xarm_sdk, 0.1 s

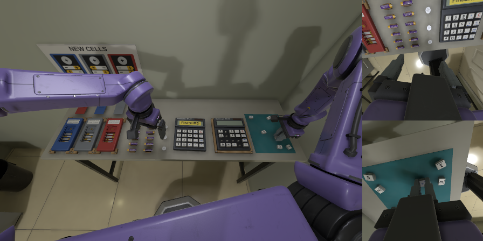R 346 -552 19, 0 0 -100, -97 22 0, 15. L 408 44 182, 0 0 -100, -50 -87 0, 94. Base. Camera 120 -15 649, 55 -12 -83, -21 -98 0
right.set_servo_cartesian([345.6, -551.7, 19.4, -180.0, 0.0, -103.0])
right.set_gripper_position(133)
left.set_servo_cartesian([408.1, 43.9, 181.7, 179.8, 0.1, -30.1])
left.set_gripper_position(850)
base.move(0.0, 0.0, 0.0)

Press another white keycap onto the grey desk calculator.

right.set_servo_cartesian([345.7, -551.8, 23.2, -179.9, 0.0, -103.0])
right.set_gripper_position(0)
